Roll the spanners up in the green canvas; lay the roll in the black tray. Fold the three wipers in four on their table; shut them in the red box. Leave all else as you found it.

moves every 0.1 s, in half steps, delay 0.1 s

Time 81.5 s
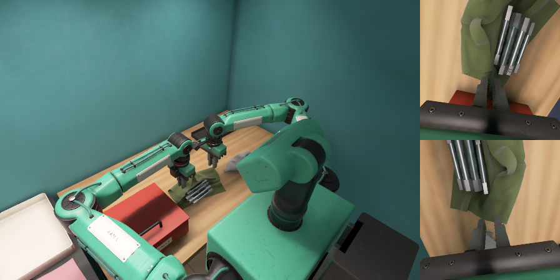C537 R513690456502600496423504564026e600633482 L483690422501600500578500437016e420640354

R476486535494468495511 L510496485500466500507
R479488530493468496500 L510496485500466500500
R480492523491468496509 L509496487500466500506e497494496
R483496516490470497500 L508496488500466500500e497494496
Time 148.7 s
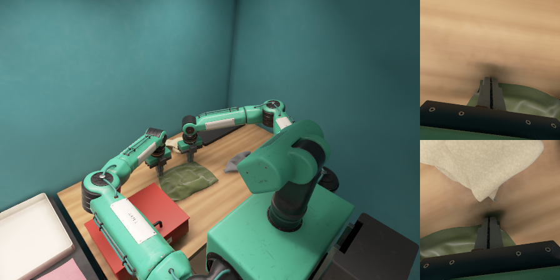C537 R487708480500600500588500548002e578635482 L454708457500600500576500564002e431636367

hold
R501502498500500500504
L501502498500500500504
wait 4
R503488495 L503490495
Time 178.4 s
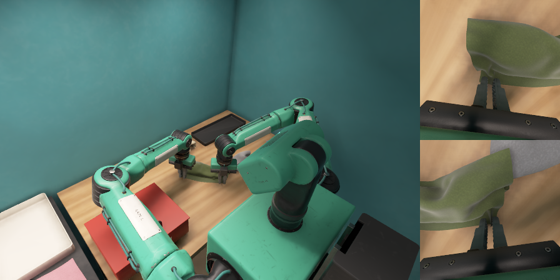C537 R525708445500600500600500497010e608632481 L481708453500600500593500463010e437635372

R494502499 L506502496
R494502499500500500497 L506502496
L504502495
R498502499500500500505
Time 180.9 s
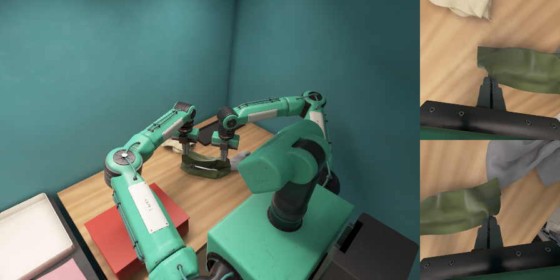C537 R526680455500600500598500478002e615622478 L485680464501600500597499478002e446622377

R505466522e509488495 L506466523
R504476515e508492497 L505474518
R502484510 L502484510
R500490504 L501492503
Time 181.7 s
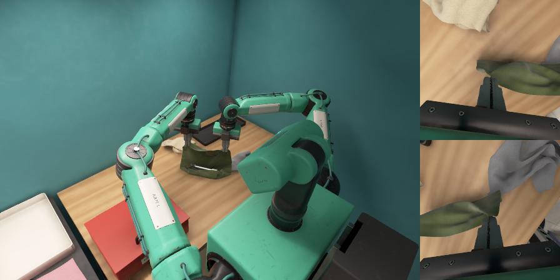C537 R528673460500600500598500478002e618620477 L486673470501600500597499478002e454619381

R499498497
L497498496
hold
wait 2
R502500505495500502500 L504500506504498500500
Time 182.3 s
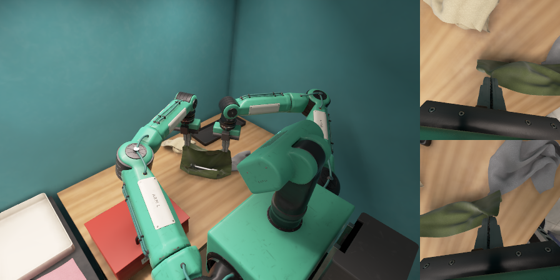C537 R527673460500600500598500478002e618619477 L486673470501600500597499478002e454619381

R504500515487500505500 L505502518507498499500
R507504526477500506500 L508506533510500498500
R508508533471500506500 L511508541514500498500
R508510538468500506500 L510510543517500497500
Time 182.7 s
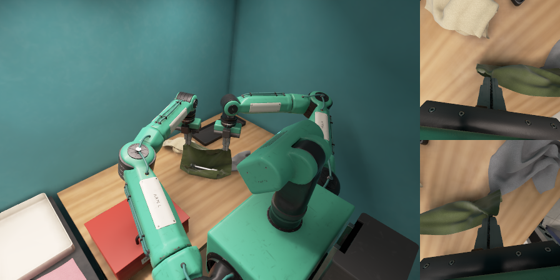C537 R528674465497599487598500478002e623624476 L487674475502600505598499478002e457622384

R507510535468500506500 L507512539518500495500
R508510533470500507500 L506516538517500497500
R508512533470500507500 L507516537514500498500
R509516536468500506500 L507520535514500498500
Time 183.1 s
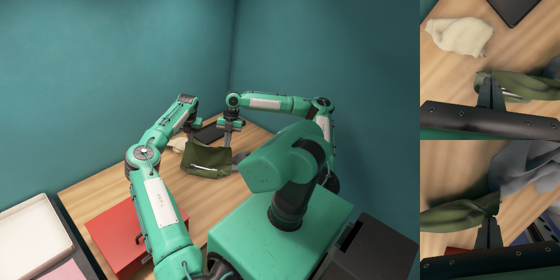C537 R530676473492593464598500478002e626630476 L489678485504598517598500478002e459626386

R509520536468500506500 L508524533514500498500
R507524535468500506500 L506526532513500497500
R508526533470500507500 L507528530513500497500
R508530533471500506500 L507530530515500496500e514526512
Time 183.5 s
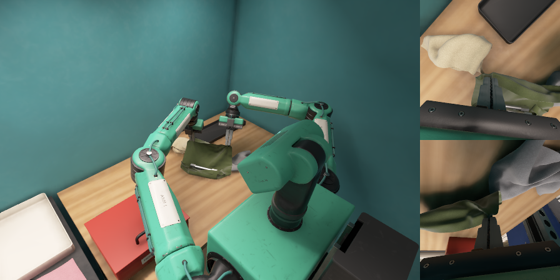C537 R532681481487581442598500478002e625635477 L491683493506596526597499478002e462631388

R508530533471500506500e471520510 L506532528514500498500e515522510
R506530529471500506500 L505532522513498497500
R506526525475500506500 L505526518510498498500
R505522518483500503500 L503522513507500499500
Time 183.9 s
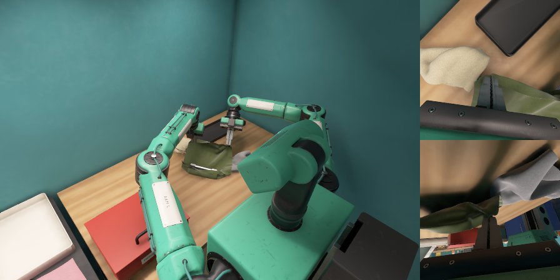C537 R534688489484565426598500478002e619640479 L492691499508593535598499478002e464635389

R504514511487500503520 L503514508505502498520
R501506503 L502506501
hold
L500498496502498501500
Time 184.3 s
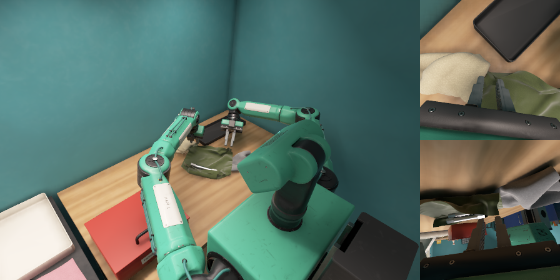C537 R534691492482559421598500478022e617642480 L493694501510592537597499477022e464637389

hold
hold
R501496498 L500494496
R503484499507498499503 L496480489497496501503
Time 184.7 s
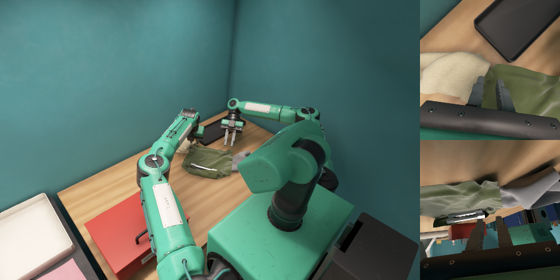C537 R534691492482559421598500478022e617642480 L493694501509592538598500478022e464637389

R505468503514496498505 L492464480496488500507
R507452504522492495500 L485446471491480500500
R507444504529488494503 L482438464488476501500
R505452504531486495500 L484452465489474499500
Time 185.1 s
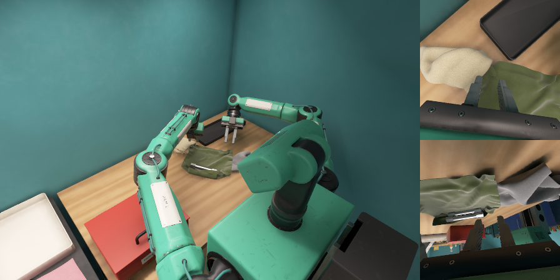C537 R535686493486566426598500481027e619639479 L491687498506593535599499486029e462632388

R505468504528486498500e496470500 L485474471492474498500e498476495
R502484501516492499500 L491490482496484500500
L497496492498494499500
R501498498
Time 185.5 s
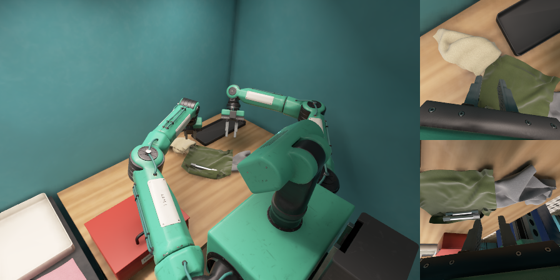C537 R536678494493579440600501490030e620633479 L488681492500595530600499504029e460626386

hold
R500498496502496501500 L498498495500498500503
R501498494505486503500 L495496484498488499500
R503496495510476507503 L490494475495478496500
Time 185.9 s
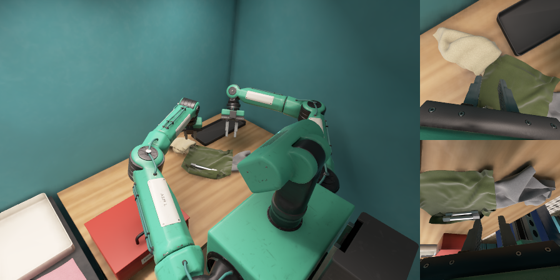C537 R536679494494580440600501493030e619633479 L488681492500596529600498505032e459626386

R503496495513470509500 L487492471495474496500
R502496492513470509500 L487494471495472496500
R503496488513470509500 L487494471494472495500
R504498487512470508500 L489494472494472495503
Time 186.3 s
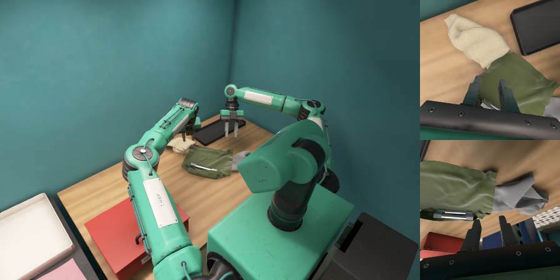C537 R537678493501584446599507512033e619632479 L485680488498596526597496523032e456624384

R503498484512470508500 L489494472493470496500e496492494
R503498481513470509500 L489496472495472496500e495486496
R503496477513468511500 L489496472495472496500e494490495
R502496474513470511503 L489496472494472495500
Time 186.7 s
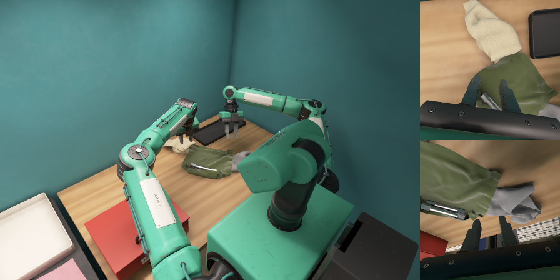C537 R538678490507590457592511537033e620632478 L482680482496598521589494546035e453621381

R500498473513470509500 L488494474494472495500
R501498471513470509500 L490496475494472495500
R502498470512470508500e508494497 L492496476494472495500
R501498467512470508500e508494497 L492496476495472496503
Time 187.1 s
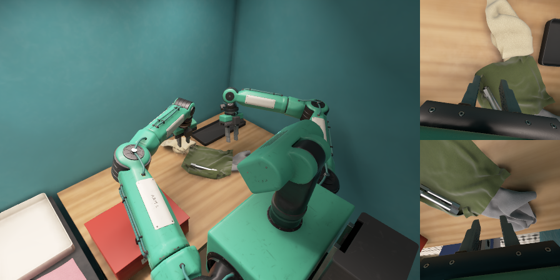C537 R538678484509594467580513558036e623631478 L480679477496599515577494564035e451620380

R500498464513470509500e508498497 L492496476495472497500
R499498462513470509500e508498497 L492498476493472496500
R498496459513470509500 L494498479494470495500
R497496456511468510503 L494498479495470496500
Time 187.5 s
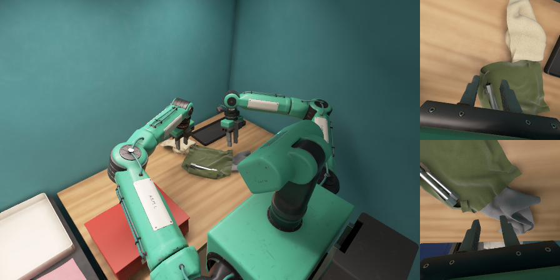C537 R538679477509597479564511576036e625630477 L478679473495599510561495579038e449618378

R498498454511468510500 L494498479495472496500
R499498453513470509500 L496498480494472495500
R496498449513472509500 L497498483494472495500
R495498446512470508500 L496498485495472496503e502498501
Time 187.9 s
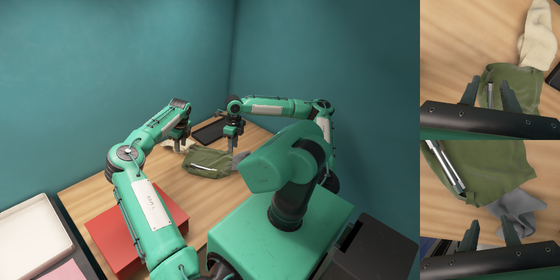C537 R537678467506599490544506589039e626630476 L477679469497600505543497590038e448618377

R496498449510472507500 L496498485495474496500e502496501
R495498455510476507500 L497496487495478496500
R497498465508482506500 L500496491497484496500
R497498474505488504500 L499498493498490499500
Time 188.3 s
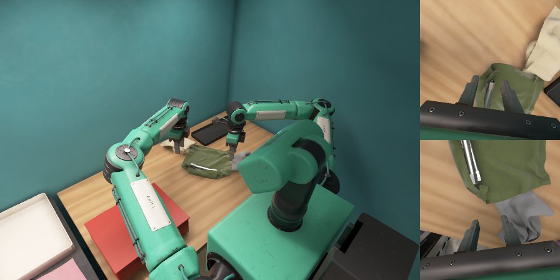C537 R536679458501600499525501597039e626629477 L476679467500600501525499597041e447618377

R498498486
L500498496500498500500
hold
hold
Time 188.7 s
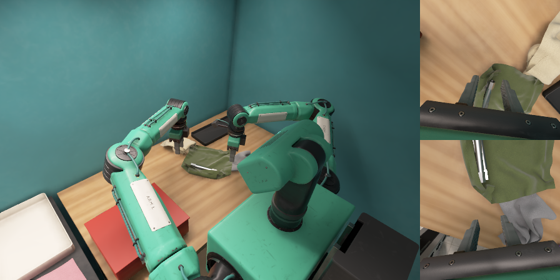C537 R536679455500600500522500598039e625629477 L476679466500600500522500598041e447617377

R493510496500506500500 L513528497500490500496
R487526496500516500497 L523558498500480500500
R479542497500524500500 L527572500500478500494
R473552496500530500500e471508510 L522566500500480500500e513530515
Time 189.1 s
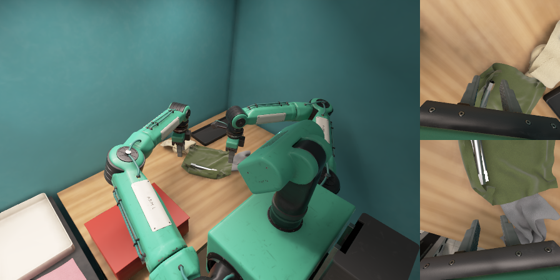C537 R534683455500600500530500595036e622631478 L480687466500600500512500599034e448623379

R474550494500530500500 L516538499500488500500
R478542496502526501500 L506510496
R483532494502518501500
R487524494500514500497
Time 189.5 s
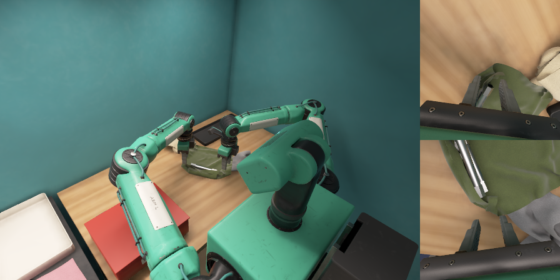C537 R528693455500600500549500587036e617633480 L482694466500600500505500600034e449624380

R493510496499508502497
hold
R501498498
hold
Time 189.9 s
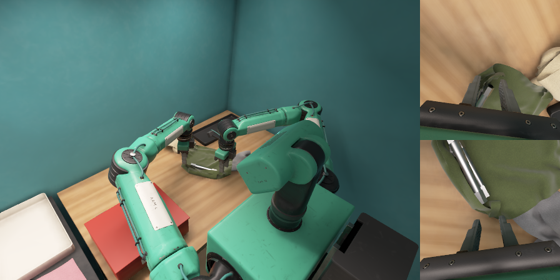C537 R527695455500600500553500585033e616634480 L482694466500600500505500600034e449624380

hold
hold
R500498496501506498500 L501504498501498498496
R500498496501516498500 L503510499
R500502496500524500500 L502518496500500500494
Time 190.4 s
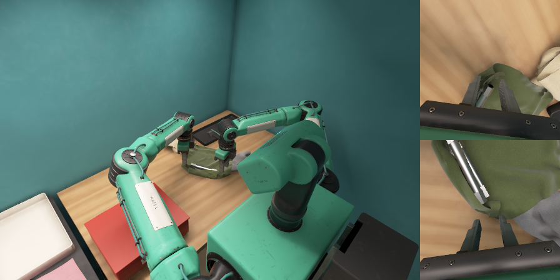C537 R527696455500600500555500583033e615633480 L482695467500600500504500600030e449625380

R501504494499530502497 L502524496502500501495
R503508495500534500500 L502524496502500501500
R500512496502534501500 L501520498
R499518497502528501500e493504501 L501514498
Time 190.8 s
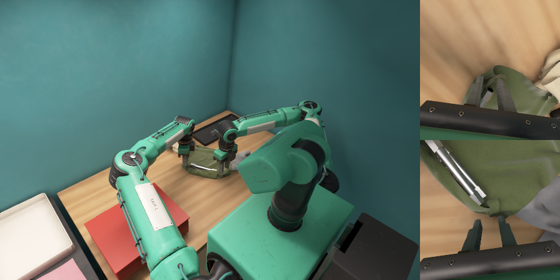C537 R527697454500600500573500568030e616635480 L483700466500600501504499600025e449628380

R499522497500522500500e495504502 L499510497
R500528496500512500500e495508502
R502532496500504500500
R501520498
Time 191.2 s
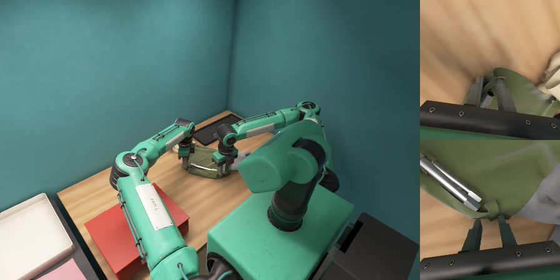C537 R527703454500600500581500558030e615636480 L483702467500600501505499600025e449629380

hold
hold
R499498497500500500494 L500498496500500500495
hold
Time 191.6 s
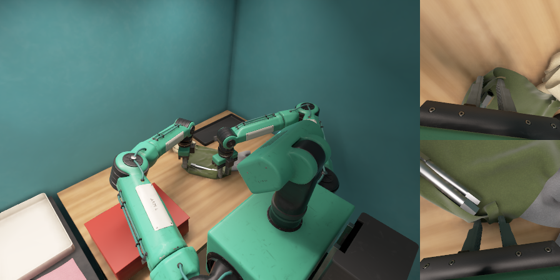C537 R527705454500600500582500558030e615637480 L483702467500600501505499600025e449629380

R501498498500500500497
R502498496500500500490 L501498498
hold
R499498497502500501510
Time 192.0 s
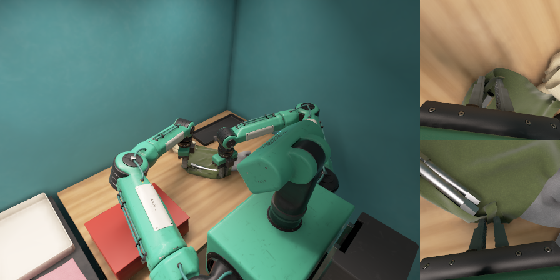C537 R527705454500600500582500558014e615637480 L483702467500600501505499600020e449629380

R499498497502500501503 L499498497500500500495
hold
hold
hold
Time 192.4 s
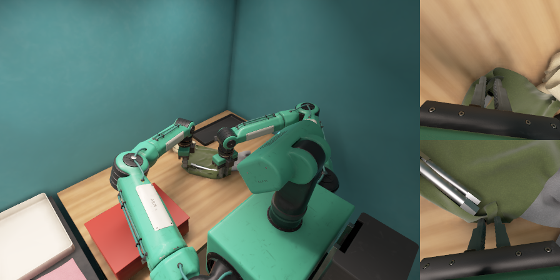C537 R527705454500600500582500558017e615637480 L483702467500600500505500600015e449629380

R501498498500500500494 L500498496500500500495
hold
hold
L501498498
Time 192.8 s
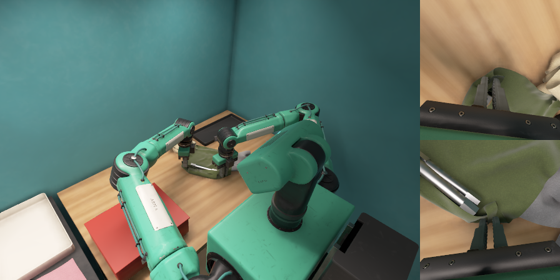C537 R527705454500600500582500558011e615637480 L483702466500600500505500600009e449629380

hold
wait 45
R499498497500500500497 L499498497500500500497
R499498497500500500504
R499498497501500498508
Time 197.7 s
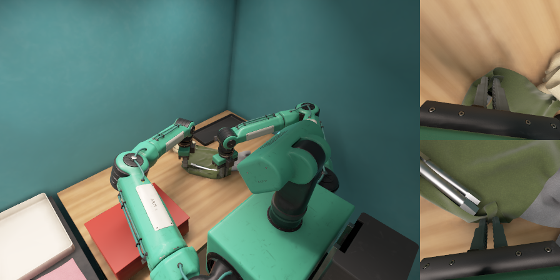C537 R527705454500600500582500558005e615637480 L483702467500600500505500600002e449629381

L502498496500500500505
R501496498500500500500
hold
R502498496500500500497 L499498497502500501497
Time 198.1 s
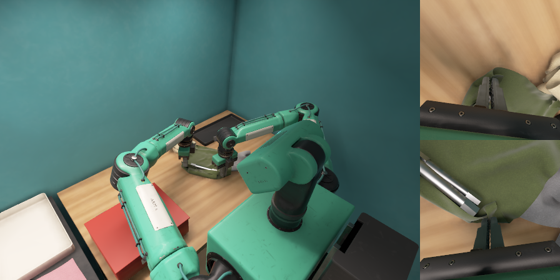C537 R527705454500600500582500558004e615637480 L483702467500600500505500600004e449629381

hold
R499498497
hold
hold
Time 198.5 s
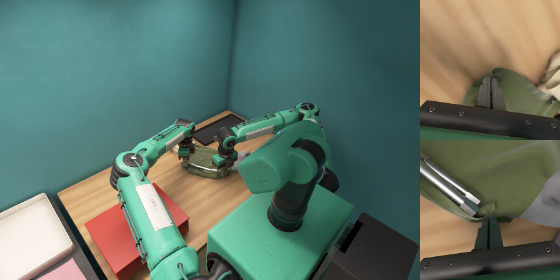C537 R527705454500600500582500558002e615637480 L483702467500600501505499600002e449629380

R499498497500500500504 L502496496500500500504
R500492496500504500500 L500494496500502500500
R500480491500512500500 L498488495500504500500
R501468489502520501500 L495482493500506500500
R501460485502530501500 L495474488500508500500
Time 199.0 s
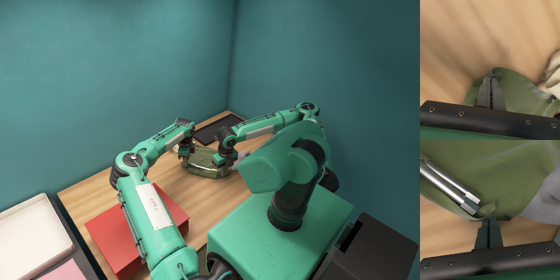C537 R527702453500600500585500553002e615635480 L482701466500600501507500600002e448628380

R502460483500536500500 L494472486500510500500
R500468482500538500500 L492474485500510500500
R499476484500538500500e494486499 L492478485501510498500e489486490
R500480487500536500500e496486500 L493480483500510500500
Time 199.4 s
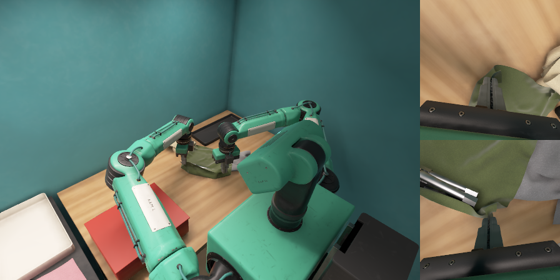C537 R527695450500600501596500529002e614633480 L481696464500600501513499599002e445624377

R501482485500534500500 L494482481500510500500
R500488487500532500500 L494486479500508500500
R498492490500526500500 L493490483500506500500
R499496493500518500500 L495494487500506500500
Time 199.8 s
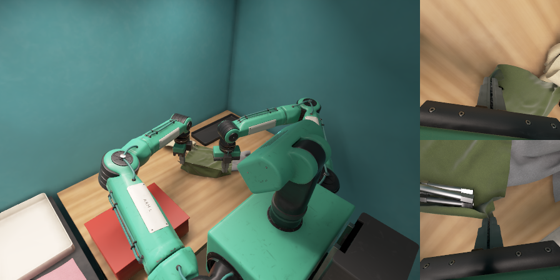C537 R527692448500600500600500504002e613631480 L479693460500600501520499598002e443622375

R501498494500512500500 L496496489
R502498496
hold
hold
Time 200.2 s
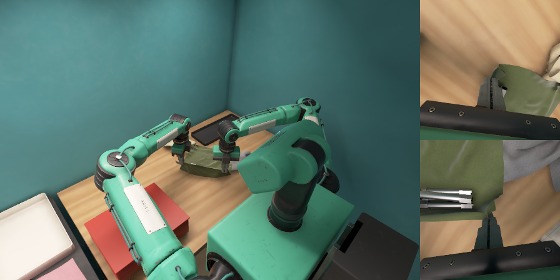C537 R527692448500600500600500497002e613631480 L479692459500600500522499598002e442622374

hold
R500502491500504500500 L497502492
R497506483500506500500 L496504485
R494510475500508500500 L494510475
R495514469500508500500 L494514468
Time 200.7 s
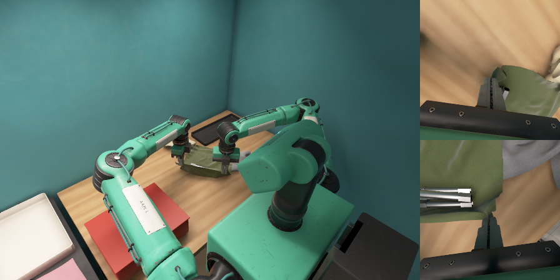C537 R527694445500600500600500493002e611631481 L478694457500600501522499598002e440622372

R494516466500508500500 L493518465
R494518466500508500500 L493518465
R494524468500508500500 L494522468
R494528468500508500500e471502504 L494526471
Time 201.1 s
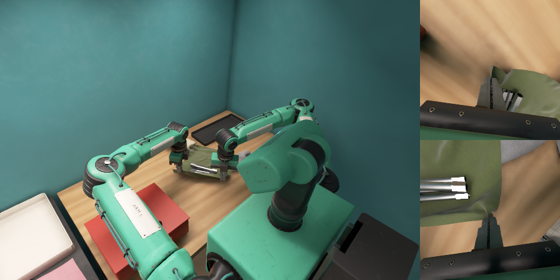C537 R525697439500600500599500488002e608632481 L477698451500600501522499598002e436623369

R494526471500510500500e471504504 L494526472e486506487
R495520473500508500500 L494520472
R502512474 L496510471500498500500
R505506476500498500500 L498506468500494500500
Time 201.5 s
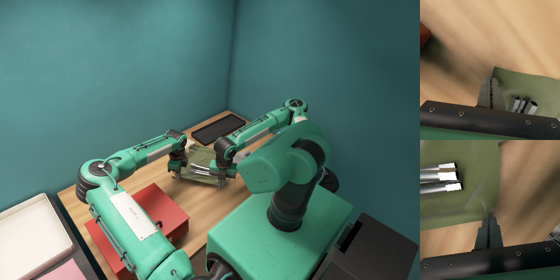C537 R524703433500600500598500482002e601634482 L476703444500600500521500598002e431624365

R505502476500496500500 L501500467500492500500
R507500477501496498500 L503500466500492500500
R508500479501496498500 L504500464500492500500
R510500480498494499500 L506498461499490502500
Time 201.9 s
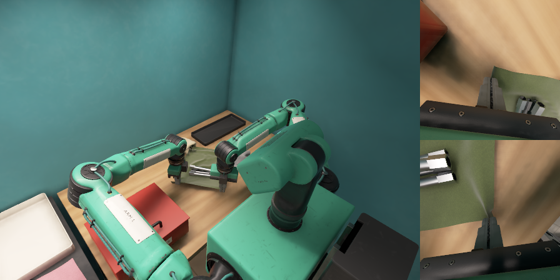C537 R525704429500600501599500486002e599634482 L476704437501600501515499599002e428622361

R513498482498488499500 L508498457499486502500
R516498486501482498500 L510498456500482500500e489486481
R517498488501480498500 L512498453500480500500
R517498488500480500500 L513496451500480500500
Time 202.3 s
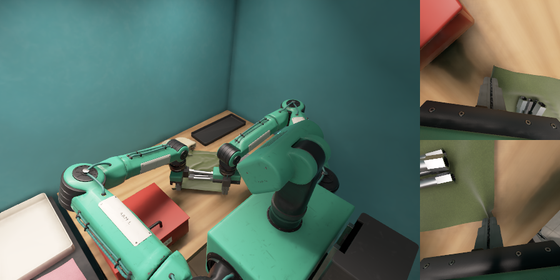C537 R528704426500600500600500496002e599635482 L478704430500600501505499600002e426620358

R517498488500480500500 L516498450500478500500
R515498492501480498500 L517498452500478500500
R514498494501480498500 L518498453500480500500
R514498494500482500500 L519498456500482500500e498486490
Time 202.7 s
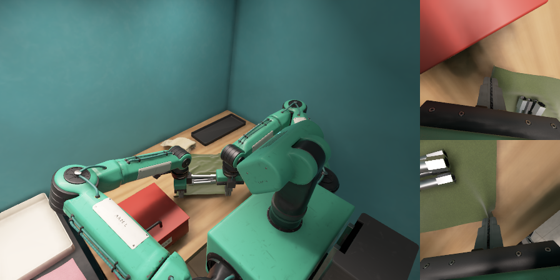C537 R532704424500600500599500513002e602635482 L482704418500600501488499599002e423617353

R512498495500482500500 L519498456498482499500e498484490
R512500495501482498500 L521498457498482499500
R511500496501482498500 L519498461500482500500
R509498495500482500500 L518498464500482500500
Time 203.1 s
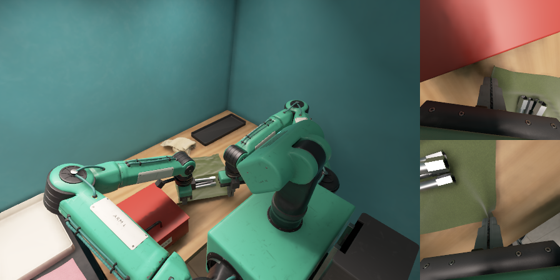C537 R534704424500600500597500526002e604635482 L486704410500600501474499597002e423614350

R508498497500482500500 L514498471500482500500
R505498498500484500500 L509498482500484500500
R504498497500490500500 L503498490500490500500
hold
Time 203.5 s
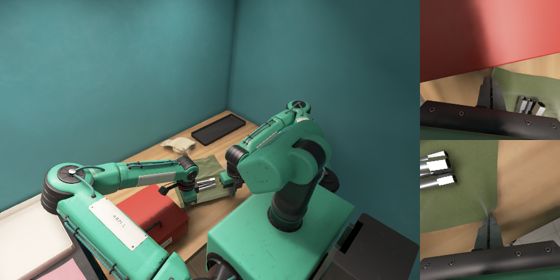C537 R535704424500600500593500536002e606635482 L488704406500600501464499593002e423612350

L500500496
hold
R500498500501500498500 L499498497
R497492505497500496500 L496490503496500500500
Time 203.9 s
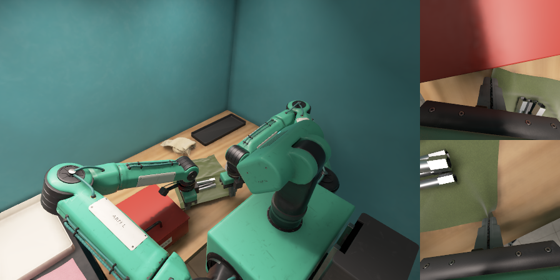C537 R535704424500600500593500536002e606635482 L488704406500600501464499593002e423613350

R495484511493500496500e513486497 L495482506492500498500
R493474519490500497500e522486495 L493474514491500496500
R490468524489500495500 L490470520491500496500
R489466526486500493500 L489466523488500497500
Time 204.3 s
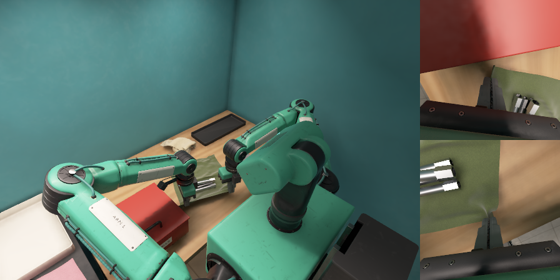C537 R533699428503600493593500537002e609633481 L487699409503600494464506593002e423613350

R489468526482500491500 L489468523485500495500
R489472528479500492500 L489470526483500494500
R488474530479500492500 L487476527483500494500
R489480530480500490500 L486482529481500493500
